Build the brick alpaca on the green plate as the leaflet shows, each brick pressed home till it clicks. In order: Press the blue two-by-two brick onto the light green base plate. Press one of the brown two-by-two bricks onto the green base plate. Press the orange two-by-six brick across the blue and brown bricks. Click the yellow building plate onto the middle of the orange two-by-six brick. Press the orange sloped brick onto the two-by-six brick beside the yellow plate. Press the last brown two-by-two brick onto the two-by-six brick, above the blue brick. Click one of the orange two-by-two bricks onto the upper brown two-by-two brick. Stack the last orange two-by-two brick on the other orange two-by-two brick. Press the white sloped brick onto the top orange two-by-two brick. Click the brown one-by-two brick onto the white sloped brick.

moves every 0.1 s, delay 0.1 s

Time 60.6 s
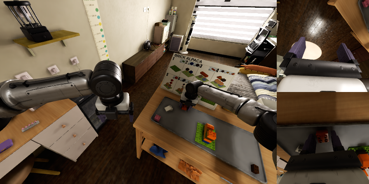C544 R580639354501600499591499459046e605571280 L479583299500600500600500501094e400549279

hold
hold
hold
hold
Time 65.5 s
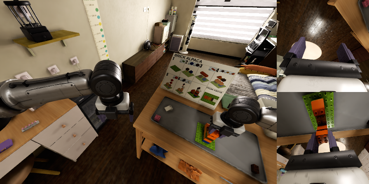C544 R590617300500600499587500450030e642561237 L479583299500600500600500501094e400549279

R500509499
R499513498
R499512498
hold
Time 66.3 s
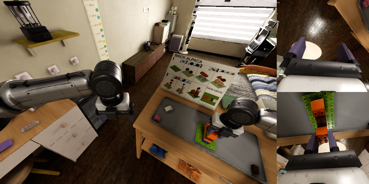C544 R590618299500600500587500450030e643562237 L479583299500600500600500501094e400549279

hold
hold
R500500500500500500510
R500500500500500500508
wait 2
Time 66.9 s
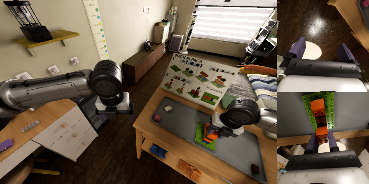C544 R590618300500600500587500450030e643562237 L479583299500600500600500501094e400549279

hold
hold
R500500500499500500507
R500495500e500494499
R500488500
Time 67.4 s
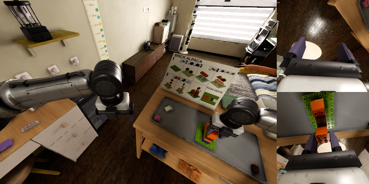C544 R590618300500600499587500450039e642561238 L479583299500600500600500501094e400549279

R498481503501502499500
R494478508500505499500
R486481519500509500500
R478489531500513500500
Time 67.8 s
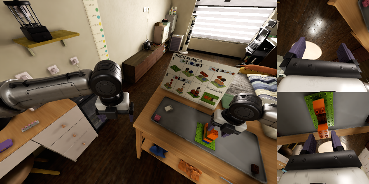C544 R589610302500600499584499446045e640557241 L479583299500600500600500501094e400549279

R470497541501517500500
R465503547501519500500e465487547
R463508550500519500500e460490548
R464512550500519500500e457496547
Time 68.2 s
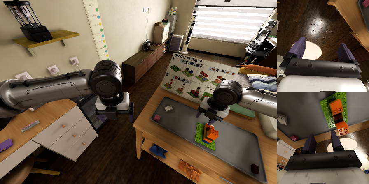C544 R576610319500600499569499428045e626552259 L479583299500600500600500501094e400549279

R464516549501518500500
R464520548501518500500
R466526546501518500500
R469530543501518500500
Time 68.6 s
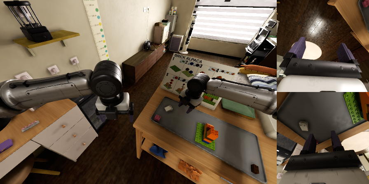C544 R562617338500600499548499412045e607556277 L479583299500600500600500501094e400549279

R476533535501515500500e460519526
R483533524501511500500
R491528513501507500500
R497520505
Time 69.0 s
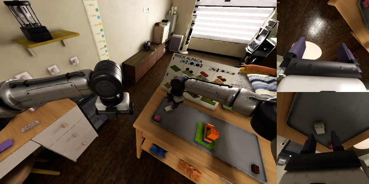C544 R552629351500600499530500405045e594563285 L479583299500600500600500501094e401549279

R500511502
R501505501
hold
hold
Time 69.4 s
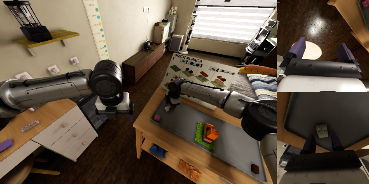C544 R552633352500600500529500404045e594565285 L479583299500600500600500501094e400549279

R502502500500501499500
R503504501
R503509501500501500500
R503514501500501500500
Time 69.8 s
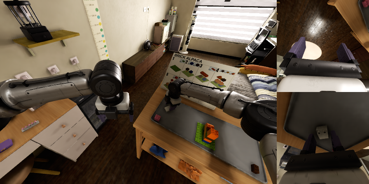C544 R553635352500600500528500404045e594566285 L479583299500600500600500501094e400549279

R503515500
R501513500500500500473
R500508500
hold
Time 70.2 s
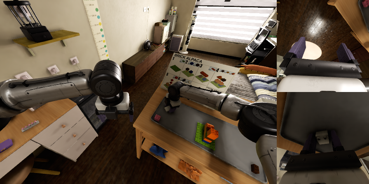C544 R553640352500600500527500404045e593569286 L479583299500600500600500501094e400549279

R500501500
hold
hold
hold
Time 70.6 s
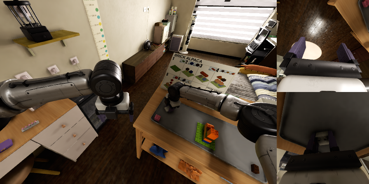C544 R553640352500600500527500404030e593569286 L479583299500600500600500501094e400549279

hold
R500493500
R501483499
R503470495500497500500e508480495
R508462490500494500500e514473491
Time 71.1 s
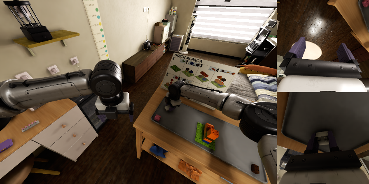C544 R553636352500600500528500404030e594568285 L479583299500600500600500501094e400549279

R514455481500490500500
R521454471499487500500
R526456463499485500500
R530462458499483500500
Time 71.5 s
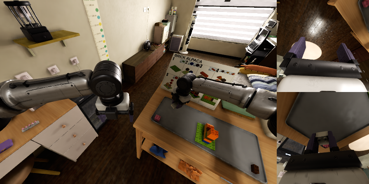C544 R561616341500600500544500410030e608554276 L479583299500600500600500501094e400549279

R532468454499482500500
R533474452499482500500e543489457
R535480450499482500500e542495454
R536486449499481500500e541503452
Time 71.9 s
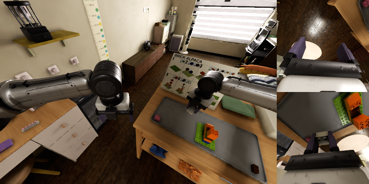C544 R575605322500600500566500425030e626550259 L479583299500600500600500501094e400549279

R536495448499480500500e539509450
R533504451500480500500
R526516462500483500500
R518524475499487500500
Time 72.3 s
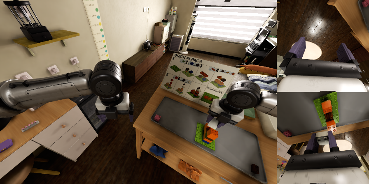C544 R588606303500600501583500444030e640555240 L479583299500600500600500501094e400549279

R509523488499492500500
R503517496
R500509499
hold
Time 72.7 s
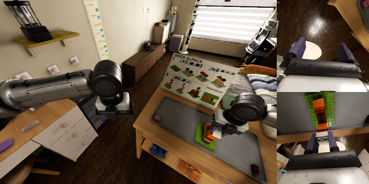C544 R590613300500600500587500451030e642559237 L479583299500600500600500501094e400549279

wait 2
R501502500
R501503500
R500504500
R500505500
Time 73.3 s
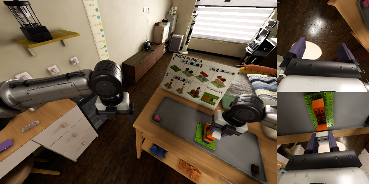C544 R590614299500600500587500450030e642560237 L479583299500600500600500501094e400549279

R500509499
R499513498
R499512498
hold
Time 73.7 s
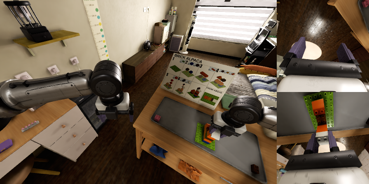C544 R590615299500600500587500450030e642560237 L479583299500600500600500501094e400549279

R500506499
R500502500
R500501500
hold
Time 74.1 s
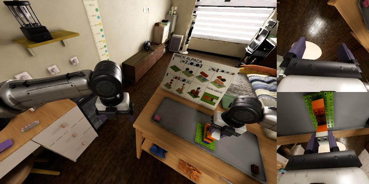C544 R590615299500600500587500450030e643560237 L479583299500600500600500501094e400549279

hold
hold
R500501500500500500510
R500501500500500500508
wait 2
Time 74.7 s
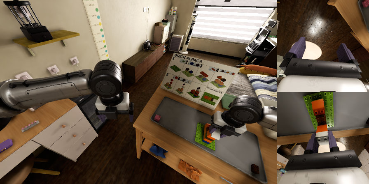C544 R590615299500600500587500450038e643560237 L479583299500600500600500501094e400549279

hold
hold
R500498500
R500492500
